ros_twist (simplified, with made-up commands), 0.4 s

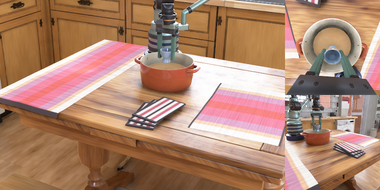R 243 -75 880, 0 0 -100, -72 -69 0, 46. Camera 1793 -658 1458, -87 27 -41, 30 96 0

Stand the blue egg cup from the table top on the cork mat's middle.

twist: {linear: {x: -0.002, y: 0.009, z: -0.059}, angular: {x: 0.00, y: 0.00, z: 0.02}}
gripper: {position: 0.040}
